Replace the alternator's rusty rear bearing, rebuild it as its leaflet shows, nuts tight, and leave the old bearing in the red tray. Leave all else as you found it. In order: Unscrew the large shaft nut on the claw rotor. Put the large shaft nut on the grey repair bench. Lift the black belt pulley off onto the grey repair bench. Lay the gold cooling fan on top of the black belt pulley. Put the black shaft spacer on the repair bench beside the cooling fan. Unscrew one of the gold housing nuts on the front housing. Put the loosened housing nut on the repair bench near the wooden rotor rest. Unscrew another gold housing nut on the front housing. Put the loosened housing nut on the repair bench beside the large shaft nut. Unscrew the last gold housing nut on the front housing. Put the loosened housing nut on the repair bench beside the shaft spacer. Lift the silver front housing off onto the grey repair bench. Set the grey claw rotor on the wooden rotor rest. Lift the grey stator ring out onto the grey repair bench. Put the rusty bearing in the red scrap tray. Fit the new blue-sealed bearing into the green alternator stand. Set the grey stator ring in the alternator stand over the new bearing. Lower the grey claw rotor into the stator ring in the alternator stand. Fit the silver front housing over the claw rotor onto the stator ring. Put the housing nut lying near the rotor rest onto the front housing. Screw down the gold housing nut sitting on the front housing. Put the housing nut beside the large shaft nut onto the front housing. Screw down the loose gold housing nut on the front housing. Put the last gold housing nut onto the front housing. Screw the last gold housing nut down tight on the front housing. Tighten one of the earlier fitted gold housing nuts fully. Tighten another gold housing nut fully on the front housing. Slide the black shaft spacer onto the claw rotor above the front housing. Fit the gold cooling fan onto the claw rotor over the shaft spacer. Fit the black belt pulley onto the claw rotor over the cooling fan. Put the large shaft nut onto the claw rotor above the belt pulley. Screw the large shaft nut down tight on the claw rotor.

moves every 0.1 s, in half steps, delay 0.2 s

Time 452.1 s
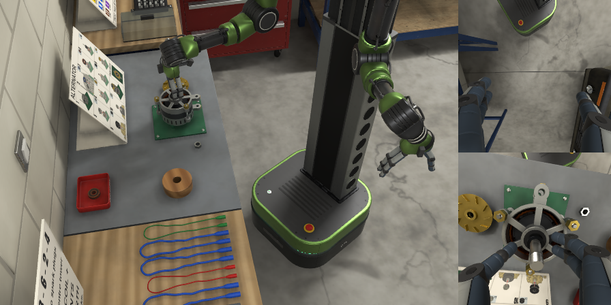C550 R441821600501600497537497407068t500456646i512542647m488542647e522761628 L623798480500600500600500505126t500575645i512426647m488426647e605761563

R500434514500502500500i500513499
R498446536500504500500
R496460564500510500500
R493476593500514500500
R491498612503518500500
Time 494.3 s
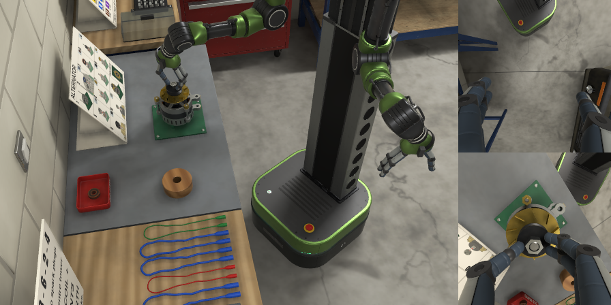C550 R441813599506600499597494477031t500475646i512523647m488524647e532762634 L623798480500600500600500505126t500575645i512426647m488426647e605761563

R497498502498448504500t500505500i500495500m500494500
R498498501500482503500t500505500i500495500m500494500
Rt500505500i500495500m500494500
Rt500501499i500499499m500498499
R501500502500508500500t500506497i500494497m500494497
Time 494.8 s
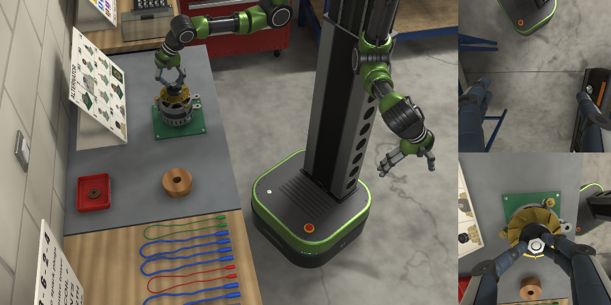C550 R440813599504600501598496519019t500481646i512518647m488518648e535762635 L623798480500600500600500505126t500575645i512426647m488426647e605761563

R502500503500546500500t500512495i500490496m500489496
R501498504500590500500t500516494i500488496m500487495
R501498504500624500500t500515494m500487495
R501498504500638500500
R502498503501642502500m500487495
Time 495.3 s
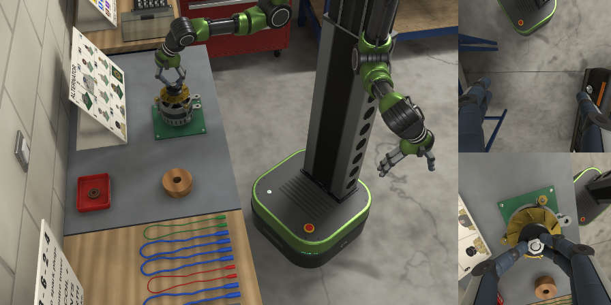C550 R441813600505600499597495478016t500483645i512515646m488517647e533762634 L623798480500600500600500505126t500575645i512426647m488426647e605761563

R502498503501642502500
R504496502501642502500
R502496503503634500500t500511496i500493498m500490497
R502496503502596499500t500504499i500497499m500497499
Rt500499500i500501500m500501500
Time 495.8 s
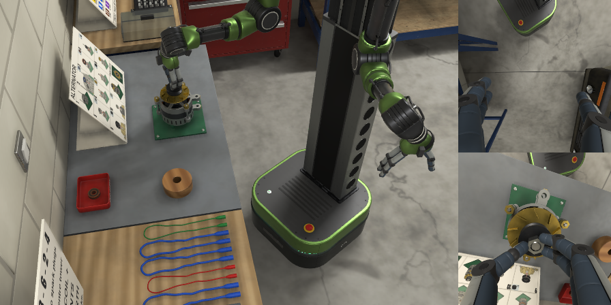C550 R441813600501600496531496405016t500483645i512516646m488517647e522761627 L623798480500600500600500505126t500575645i512426647m488426647e605761563

Rt500498500i500502500m500502500
R501498502t500497500i500503500m500503500
Rt500496500i500504500m500503500
Rt500497500
Ri500503500m500503500
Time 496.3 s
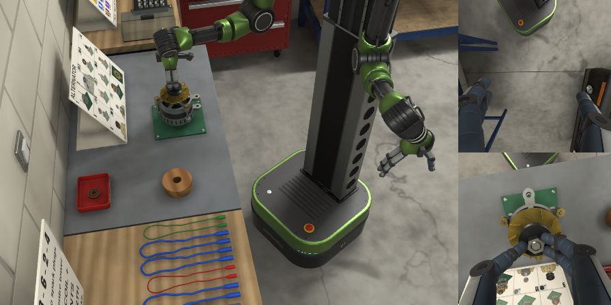C550 R441813600500600496509496401023t500479645i512519646m488520647e518760626 L623798480500600500600500505126t500575645i512426647m488426647e605761563

Rt500499500
R502498499500476500500t500499500
R502498499500432500500i500501500
R502500499500390500500
R500500500500368500500t500499500
R500498500500362503500
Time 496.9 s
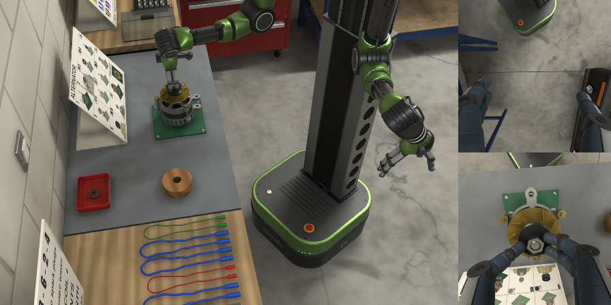C550 R441813600502600496531496405029t500477645i512522646m488523647e522761628 L623798480500600500600500505126t500575645i512426647m488426647e605761563

R500498500500360503500
R500498500500360503500
R500498500500360503500
R498498501498384504500t500504500i500495500m500494499
R497498502498426504500
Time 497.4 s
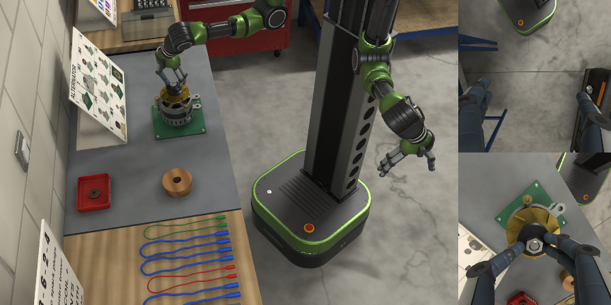C550 R441813599505600499597495477030t500476645i512523647m488523647e533762634 L623798480500600500600500505126t500575645i512426647m488426647e605761563

Rt500504500i500495500
R500500503500492500500t500504500i500498500m500495500
R501500502t500504500i500500499m500496500
Rt500504500m500501500
R501500502500524500500t500502501
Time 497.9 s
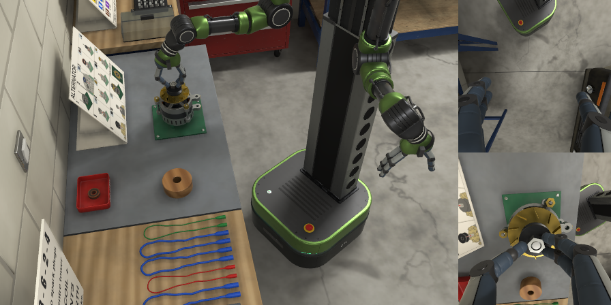C550 R440813599504600501598496518020t500481645i512520647m488517647e535762635 L623798480500600500600500505126t500575645i512426647m488426647e605761563

R502500503500568500500t500504498i500494498m500495498
R503500505500608500500t500510496i500489498m500489497
R502498506500632500500t500510495
R502498506501640502500i500492498m500493498
R503498505501642502500t500511496
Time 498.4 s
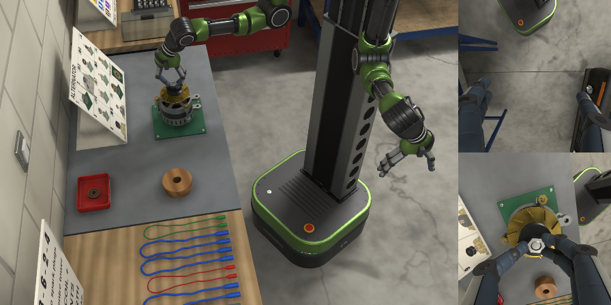C550 R441813599505600499597495478016t500483645i512518646m488515646e532762633 L623798480500600500600500505126t500575645i512426647m488426647e605761563

R503498505501642502500t500513495i500491497m500493497
R505498504503642500500t500514494i500490496m500491497
R504496502503618500500t500507497i500495498m500496498
R504496502502572499500t500499500i500500501m500500501
R503496500502506499500t500498500i500501500m500502500
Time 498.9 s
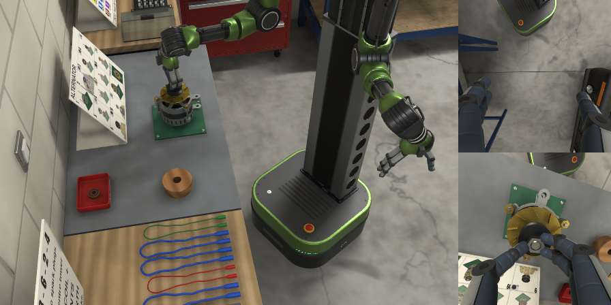C550 R441814600501600495531495405015t500483645i512517646m488514646e520761627 L623798480500600500600500505126t500575645i512426647m488426647e605761563

R503498500500440500500t500497500i500503500m500503500
R502498499500394500500t500497500i500504500m500504500
R502498499500370500500t500497500i500504500
R500498500500360500500i500502500m500503500
R498498501500358503500m500503500
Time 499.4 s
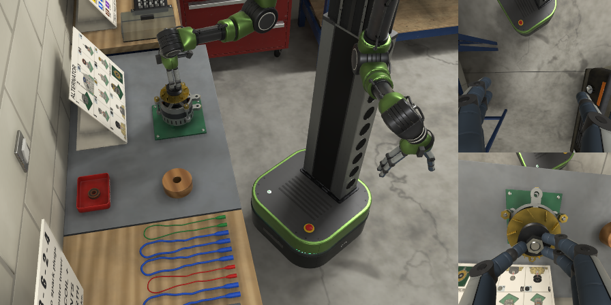C550 R441813600502600496548495412023t500479645i512521646m488518646e525762629 L623798480500600500600500505126t500575645i512426647m488426647e605761564

R498498501500358503500
R499498498500358503500
R497498500500384503500t500504500i500495500m500496500
R498498501498428504500
Rm500496500
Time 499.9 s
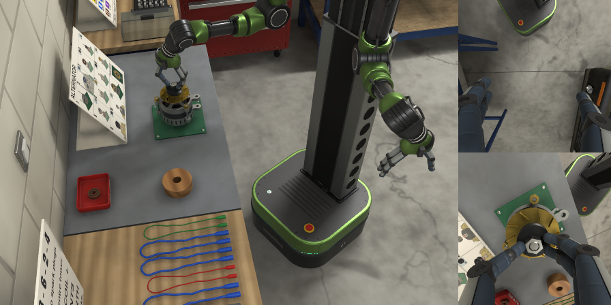C550 R441813599506600500600494497027t500477645i512522646m488521646e534762635 L623798480500600500600500505126t500575645i512426647m488426647e605761563

R500498503t500504500i500499500m500496500
R500498503500500500500m500501500
Rt500502499i500497499m500497499
R501500502500524500500t500507497i500491497m500492497
R502500503500568500500t500513494i500487495m500486495
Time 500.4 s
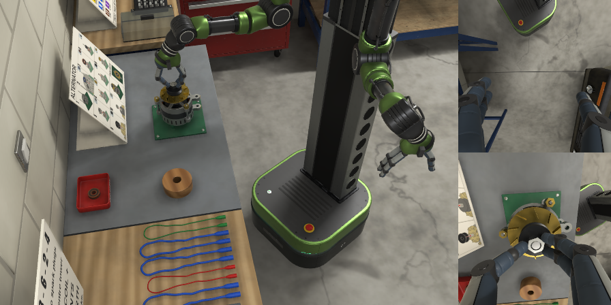C550 R440813599504600501598496518020t500482645i512519647m488519647e535762635 L623798480500600500600500505126t500575645i512426647m488426647e605761563

R502500503500608500500
R501498504500632500500t500513495
R501498504501640502500i500490497
R502498503501642502500
R502498503501642502500
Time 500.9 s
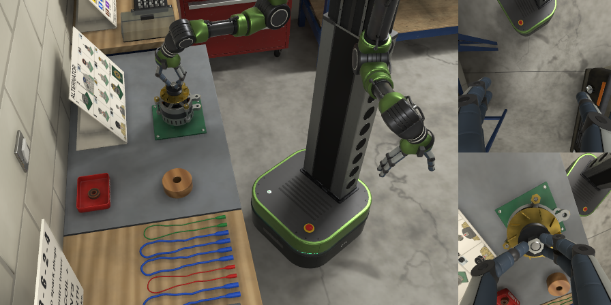C550 R441813600505600498591495459016t500483644i512516646m488517646e530762632 L623798480500600500600500505126t500575645i512426647m488426647e605761563

R504498502501642502500
R502496503502618499500t500507498i500495499m500494498
R502496503502572499500t500499500i500500499m500499500
Rt500499500i500501500m500501500
R503498500t500497500i500502500m500503500
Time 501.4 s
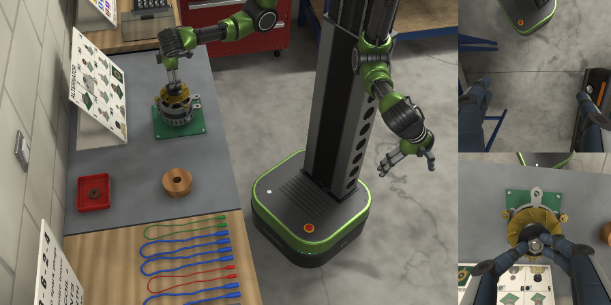C550 R441813600500600496517496402017t500483644i512516646m488517646e519760626 L623798480500600500600500505126t500575645i512426647m488426647e605761563

Rt500497500i500503500m500503500
hold
Rt500499500i500503500m500502500
Rt500499500i500503500m500502500
R501498502500492500500t500498501
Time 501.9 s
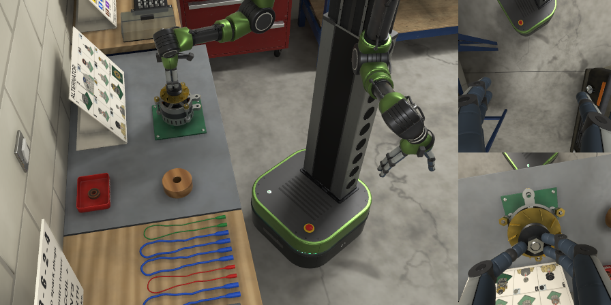C550 R441813600500600496510496401025t500479645i512520646m488521647e518760626 L623798480500600500600500505126t500575645i512426647m488426647e605761563

R500498500500454500500
R500500500500410500500t500498501
R500500500500378500500
R501498502500364500500i500501500
R501498502500360503500
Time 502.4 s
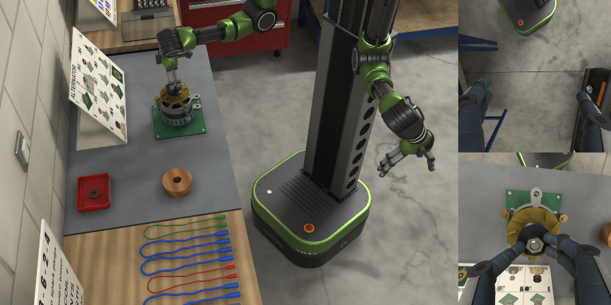C550 R441813600503600496549495413029t500477646i512522646m488523647e523761628 L623798480500600500600500505126t500575645i512426647m488426647e605761563

R500498500500360503500
R500498500500360503500
R500498500500368503500t500505500i500497501m500496500
R498498501500404503500i500496501m500495500
R497498502500448503500t500506500i500495500m500495500
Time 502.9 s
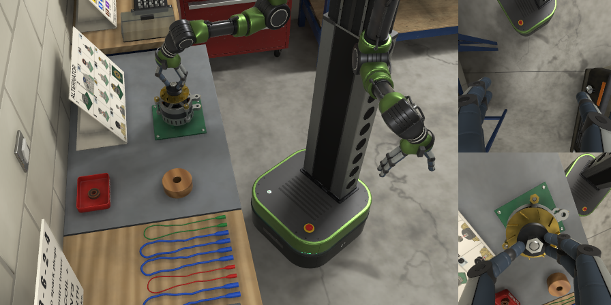C550 R441813599505600500600495496028t500477646i512523646m488522647e534762634 L623798480500600500600500505126t500575645i512426647m488426647e605761563

Rt500506500i500494500m500495500
R501500502498498501500t500506500i500494500m500495500
Rt500502499i500498499m500499499
R501500502500508500500t500507497i500494497m500495498
R502500503500546500500t500513494i500489495m500491496
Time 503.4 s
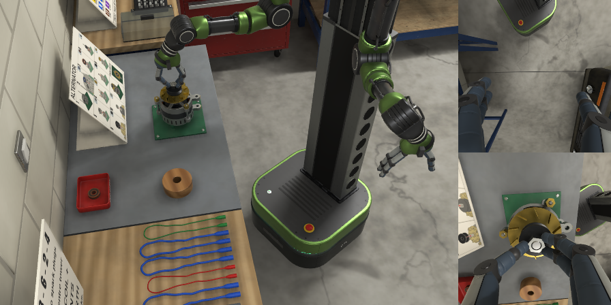C550 R440813599504600501598496518018t500483646i512519648m488517647e535762635 L623798480500600500600500505126t500575645i512426647m488426647e605761563

R502500503500590500500t500516493i500486495m500488496
R503498505500622500500
R503498505500636500500
R503498505501642502500
R503498505501644502500
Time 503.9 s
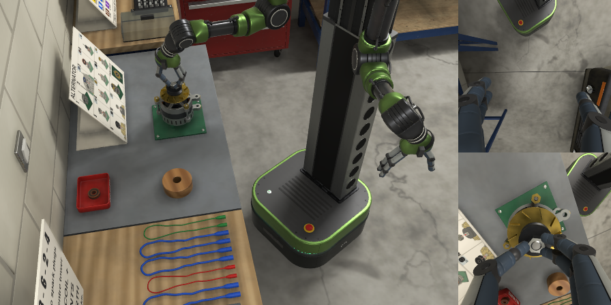C550 R441813600504600498591495459015t500484645i512518646m488515646e531762633 L623798480500600500600500505126t500575645i512426647m488426647e605761563

R504498502503644500500
R504498502502634499500t500512495i500490497m500493497
R504496502502594499500t500504499i500497499m500497499
R502496503502542499500t500499500i500501500m500501500
R501498502500472500500t500498500i500502500m500502500
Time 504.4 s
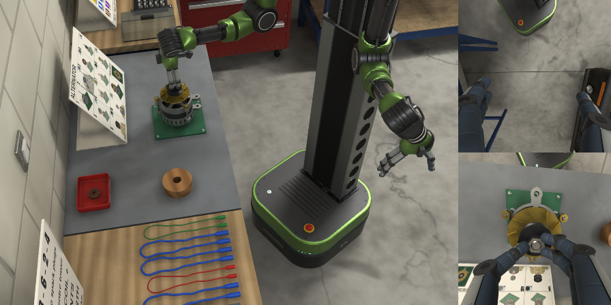C550 R441813600500600496517496402016t500484645i512518647m488515646e520761626 L623798480500600500600500505126t500575645i512426647m488426647e605761563

R502498499500416500500t500497500i500503500m500503500
R502498499500378500500t500496500i500504500m500504500
R502498499500364500500t500495500i500504500m500506500
R500498500501358502500i500502500m500505500
R500498500500358503500
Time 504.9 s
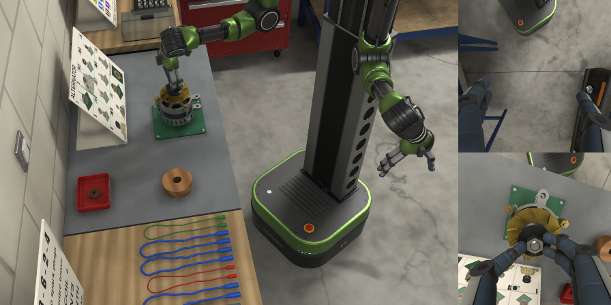C550 R441813600504600497565495424026t500478646i512523647m488520646e526762630 L623798480500600500600500505126t500575645i512426647m488426647e605761563

R500498500500358503500m500501500
R497498500500366503500t500504500i500495500m500496500
R496498501498404504500t500505500
Rt500505500i500495500m500496500
Rt500505500i500495500m500496500
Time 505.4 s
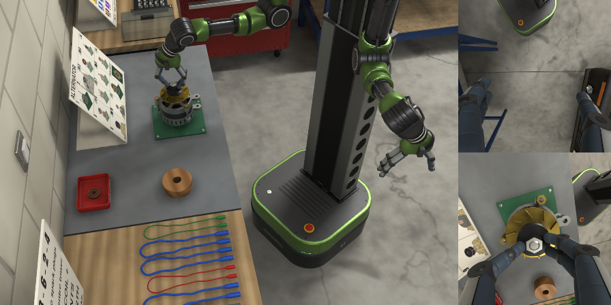C550 R441813599505600501599495511024t500479645i512520647m488521646e535762635 L623798480500600500600500505126t500575645i512426647m488426647e605761563

Rt500505500i500499500m500496500
Rt500501500i500498499m500499500
R501498502500508500500t500506497i500494497m500496498
R502500503500546500500t500512495i500489496m500491497
R502500503500590500500t500516493i500487495m500488495
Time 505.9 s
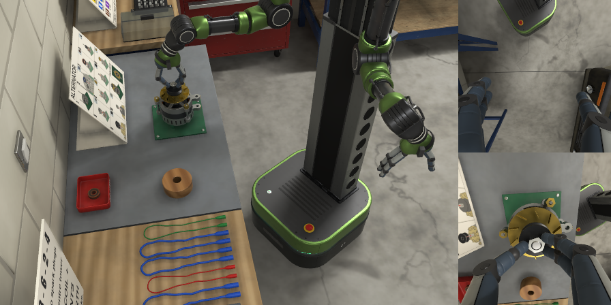C550 R440813599504600500598496518019t500482646i512518647m488519647e535762635 L623798480500600500600500505126t500575645i512426647m488426647e605761563

R502498503500624500500t500514494i500488496m500488496
R502498503500638500500t500514494
R502498503501642502500
R502496503503642500500
R502496503503642500500
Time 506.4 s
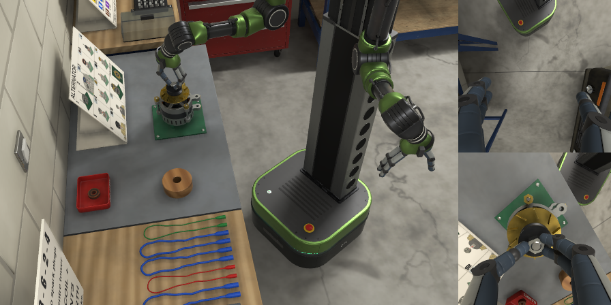C550 R441814600504600496580495441016t500484645i512516646m488518646e529762632 L623798480500600500600500505126t500575645i512426647m488426647e605761563

R502496503502636499500t500511496i500492498m500491497
R502496503502596499500t500504499i500497499m500497499
Rt500499500i500501500m500501500
Rt500498500i500502500m500502500
R503498500t500497500i500503500m500503500
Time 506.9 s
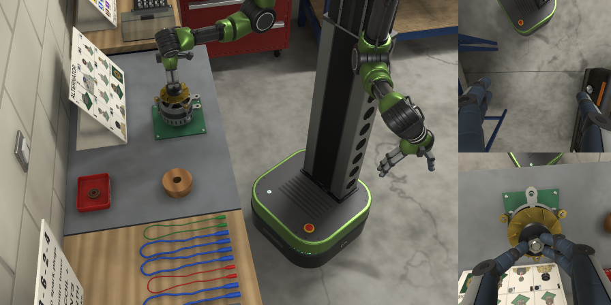C550 R441813600500600496512496401018t500482645i512517646m488519646e519760626 L623798480500600500600500505126t500575645i512426647m488426647e605761563

R503498500500502500500t500497500i500503500m500503500
Rm500502500
Rt500498500i500502500
Rt500498500i500502500m500501500
R501500502500474500500t500498500
R500500500500430500500t500498500
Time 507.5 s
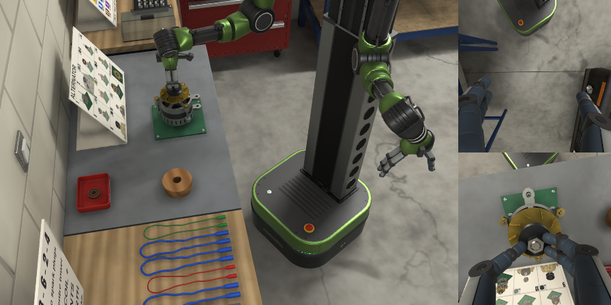C550 R441813600500600496509496401026t500478645i512521646m488522646e518760626 L623798480500600500600500505126t500575645i512426647m488426647e605761563

R500500500500390500500i500501500
R502498499500370500500
R500498500500362500500
R500498500498360501500
R500498500500360503500
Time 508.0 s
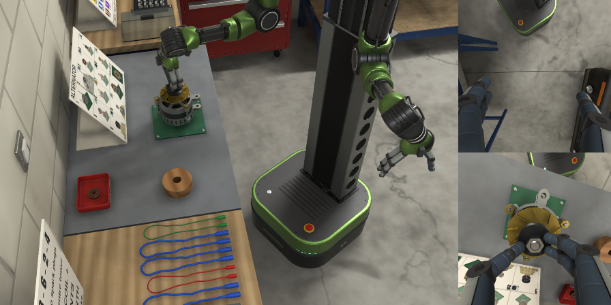C550 R441813600503600497565495425029t500476645i512523646m488523646e527762631 L623798480500600500600500505126t500575645i512426647m488426647e605761563

R500498500500360503500
R498498501500384503500t500504500i500495500m500496500
R497498502498426504500
Rt500504500i500495500m500496500
R500498503498492501500t500504500i500495500m500496500
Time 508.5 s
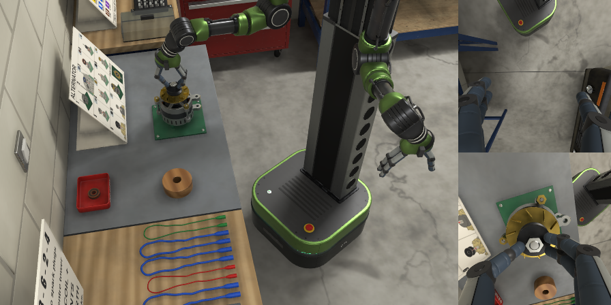C550 R441813599505600501599495511026t500478645i512521647m488521646e535762635 L623798480500600500600500505126t500575645i512426647m488426647e605761563

Rt500504500i500499500m500496500
Rt500504500i500500499m500496500
R501500502500522500500t500501500i500497499m500499500
R502500503502562499500t500505498i500492498m500495498
R503500505502598499500t500510496i500488497m500492497
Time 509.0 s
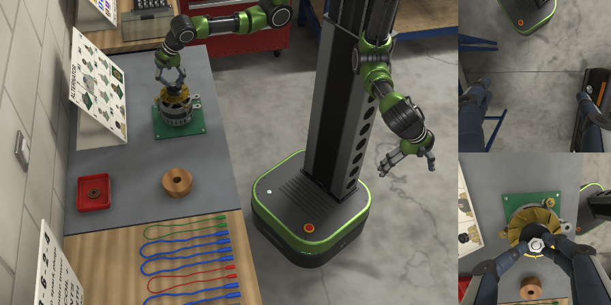C550 R440813599504600500598496518019t500483645i512520647m488517647e535762635 L623798480500600500600500505126t500575645i512426647m488426647e605761563

R502500506501618502500i500490497
R501498504501626502500t500511496m500493498
R502498503501628502500i500490497
R502498503501606502500t500506498i500495499m500497499
R502498503501564502500t500499500i500500501m500501500
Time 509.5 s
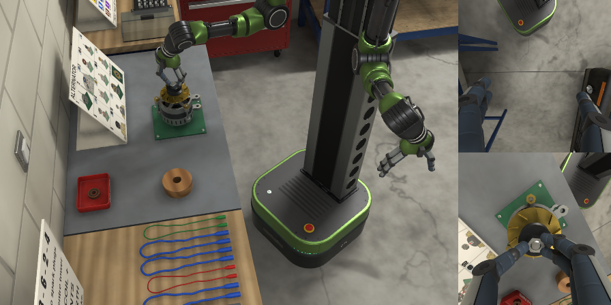C550 R441813600504600498585495447016t500483645i512517647m488515646e529762631 L623798480500600500600500505126t500575645i512426647m488426647e605761563

R501498502500512500500t500498500i500501500m500502500
R503498500500464500500t500497500i500503500m500503500
R503498500500430500500t500497500i500504499m500504500
R502498499500414500500t500496500m500504500
R500498500500424500500t500504500i500494499m500496500
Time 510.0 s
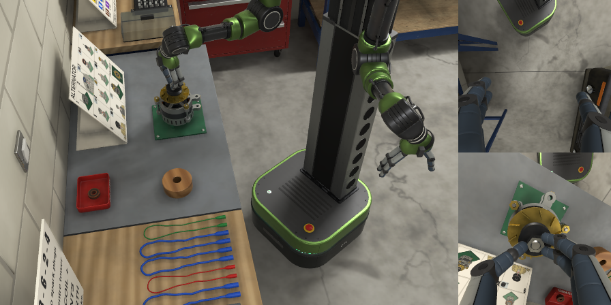C550 R441813600503600497570496429021t500480645i512520647m488518646e528762631 L623798480500600500600500505126t500575645i512426647m488426647e605761563

R498498501500452503500t500504500i500495500m500496500
R498500501
R498500501498496501500t500500501i500501500m500499500
Rt500505498i500496498m500495498
Rt500512496i500491497m500490497
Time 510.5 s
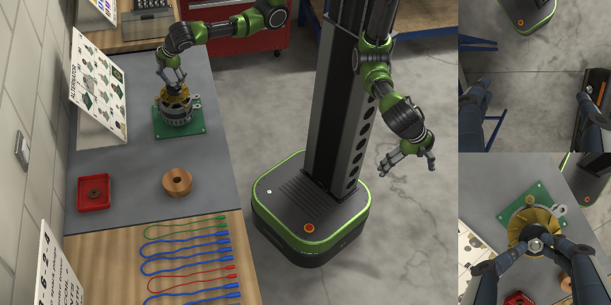C550 R441813600504600499592496462020t500481645i512518647m488518647e532762633 L623798480500600500600500505126t500575645i512426647m488426647e605761563

R501500502500506500500t500516493i500488496m500487495
R501498502500516500500t500512495i500490497m500489496
R501498502500518500500t500509497i500493498m500491497
R501498502500514500500
hold
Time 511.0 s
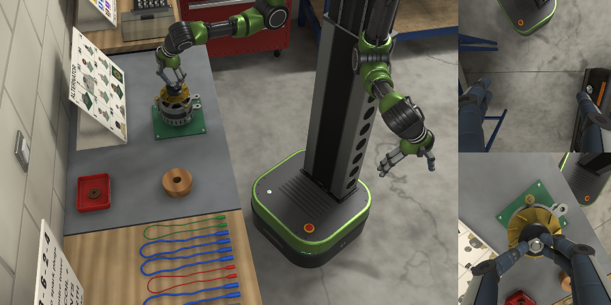C550 R440813600504600498590496457016t500483645i512516646m488517646e531762633 L623798480500600500600500505126t500575645i512426647m488426647e605761563

hold
hold
Rt500512495i500490497m500488496
R501498502500506500500t500521489i500483493m500481492
R501498502500524500500t500528484i500477490m500475489
R501498502501544502500
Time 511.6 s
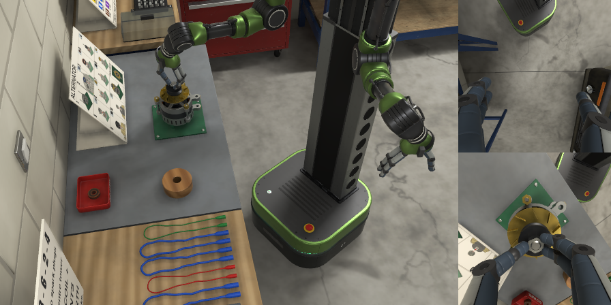C550 R441813600504600498588496453016t500483645i512516646m488517646e530762632 L623798480500600500600500505126t500575645i512426647m488426647e605761563

R501498502501558502500i500477489m500474488
R503496500501566502500
R502496503500570500500t500530482i500474487m500471486
R502496503500570500500t500534479i500471486m500468484
R502496503500570500500
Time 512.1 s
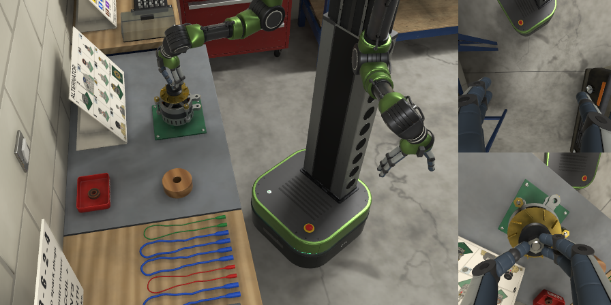C550 R441813600503600497567496425014t500484644i512515646m488517646e526762630 L623798480500600500600500505126t500575645i512426647m488426647e605761563

R504496502500570500500
R503496500500570500500t500537475i500469483m500466481
R501498502502566499500
R501498502502546499500
Rt500536476m500465481
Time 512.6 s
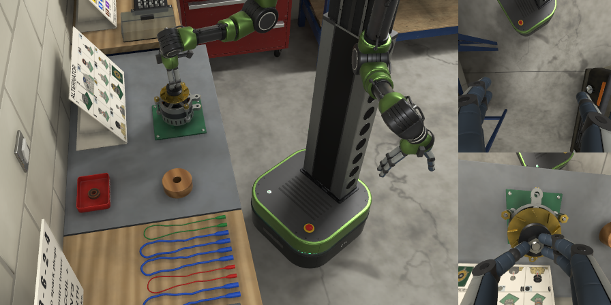C550 R441813600501600496521496402013t500485644i512514646m488517646e520761626 L623798480500600500600500505126t500575645i512426647m488426647e605761563

hold
Rt500534478m500464480
Rt500531479m500468483
hold
Rt500528482i500474485m500472485
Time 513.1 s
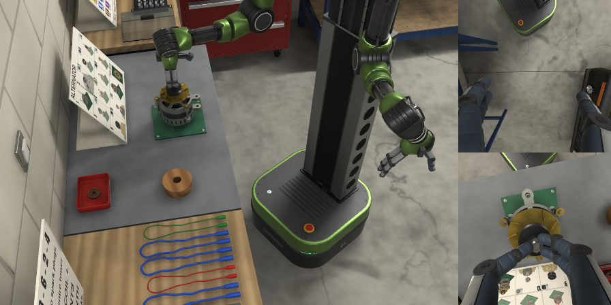C550 R441813600500600496506496400008t500489641i512513646m488515646e518760626 L623798480500600500600500505126t500575645i512426647m488426647e605761563

R501504502500502500500t500514494i500487494m500485494
Rt500494503i500504500m500502500
Rt500486504i500511501m500509501
R500506503500478500500t500484504i500513501m500511501
R498506501499440498500t500484504i500512501m500510501
R500502500497406500500t500493502i500505501m500503501
R502498499498386501500t500500501i500500501
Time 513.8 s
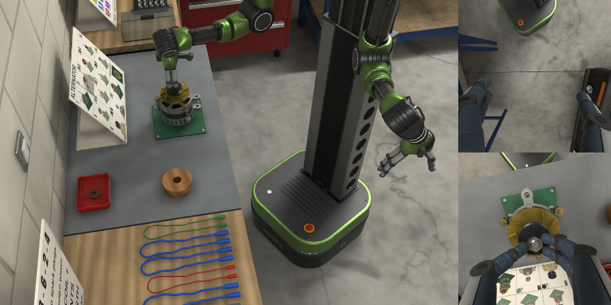C550 R441813600500600497512497401029t500476645i512523646m488523646e519760626 L623798480500600500600500505126t500575645i512426647m488426647e605761563

R503498500500380503500t500503499i500498500
R503498500501380502500t500503499m500499500
R500498503501402502500t500507499i500494499m500494499
R497498502501438502500t500501500m500494500
Rt500499500i500495500m500494500
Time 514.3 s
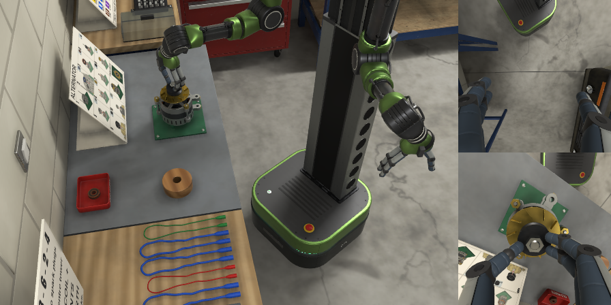C550 R441813599504600498581495441032t500475645i512524647m488524647e529762632 L623798480500600500600500505126t500575645i512426647m488426647e605761563

R501500502498494501500i500496500m500495500
Ri500501500m500494500
Rt500505499i500497499m500496499
R501498504500512500500t500519493i500486495m500487494
R501498504500534500500t500533484i500474489m500476488
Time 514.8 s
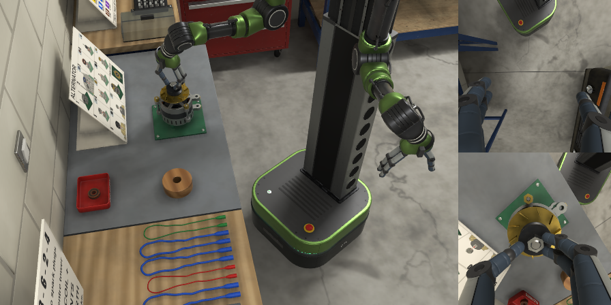C550 R440813599504600498590496457026t500475645i512520647m488516647e531762633 L623798480500600500600500505126t500575645i512426647m488426647e605761563

R500498503500554500500t500537476i500468483m500469482
R502498503500566500500t500532479i500470484m500473485
R503502505502558499500t500525485i500472487m500477488
R505504507502538499500t500526484m500477488
Rt500527484
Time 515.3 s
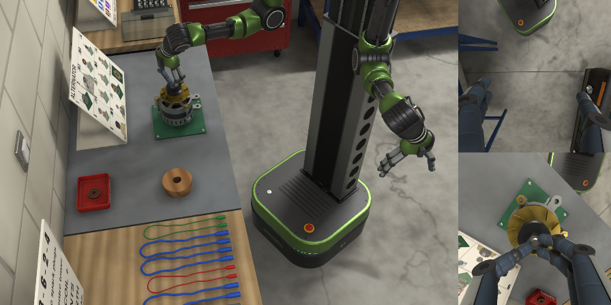C550 R440813599503600497573496432007t500488641i512514644m488509644e527762630 L623798480500600500600500505126t500575645i512426647m488426647e605761563

Rt500528483i500473487m500477487
Rt500529482m500477487
Rt500529481i500472486m500476486
hold
Rt500521489i500480492m500485492
Rt500503499i500496499m500501499
Rt500489504i500508502m500514502
R505504507t500488504m500515502
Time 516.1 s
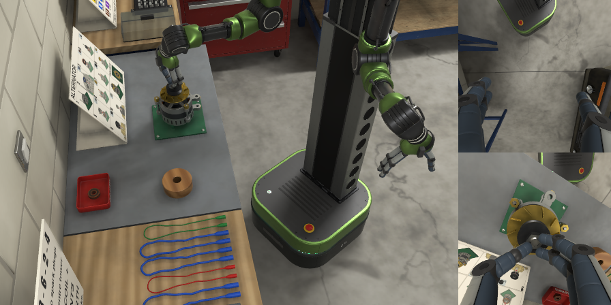C550 R440812599502600496566496425007t500488641i512514645m488508644e526762630 L623798480500600500600500505126t500575645i512426647m488426647e605761563

R503494505t500477504i500519502m500523502
R502478503t500472501i500523500m500523501
R507456503t500474500i500525500m500525501
R517438507t500476500i500525500m500526501
R542428514501500502500t500477500i500526500m500526500
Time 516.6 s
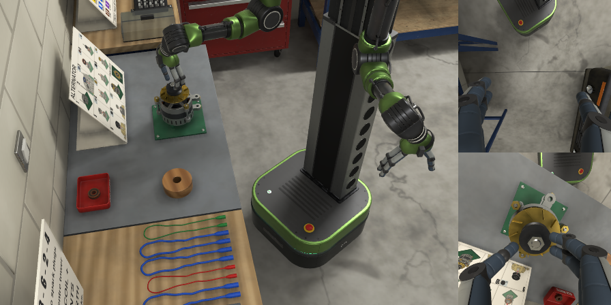C550 R441810600503600497565496424064t500457646i512538646m488538647e526762630 L623798480500600500600500505126t500575645i512426647m488426647e605761563

R566424524t500476500i500526500m500527499
R586430532501500502500t500482500i500519500m500520499
R600438537501500502500t500489499i500511499
R607450540504500502500
R607462540t500499500
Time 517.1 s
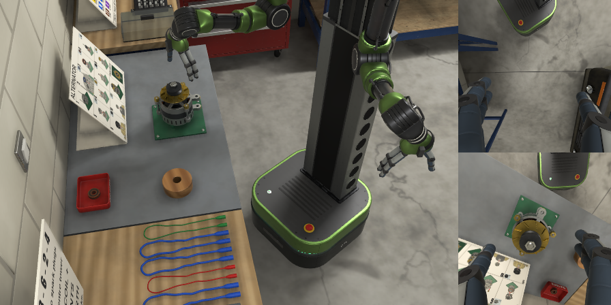C550 R454795605501600498565497424126t500426646i512573647m488574646e536762635 L623798480500600500600500505126t500575645i512426647m488426647e605761563

R597476537503500500500i500501500
R584490531
R561504523
R539514514
R520512508
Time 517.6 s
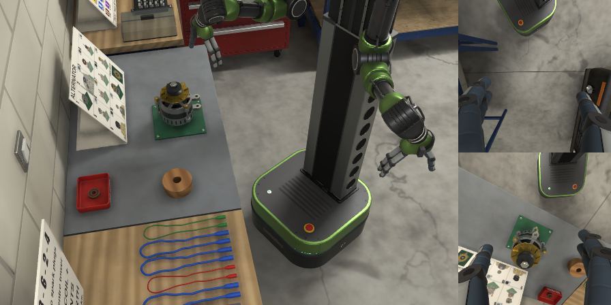C550 R473790612500600499565500424126t500425646i512574646m488574646e552760647 L623798480500600500600500505126t500575645i512426647m488426647e605761563

R508508504
hold
hold
hold
R501500502501500502500
